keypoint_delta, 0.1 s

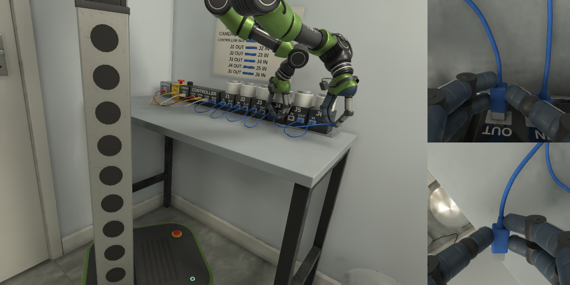R 408 163 799, -1 100 0, -41 0 91, 9, tips 0 -13 144, 12 13 146, -12 14 146. L 277 194 1003, 10 99 -3, -72 10 68, 8, tips 0 14 144, 12 -10 146, -12 -13 146. Base. Camera 1062, 3 32 95, 100 -8 0

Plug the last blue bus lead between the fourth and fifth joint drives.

R500500500496500509504500492t500508497i500494498m500491497 L503500502507499496495500507t500487495i500511495m500511496 B500500500
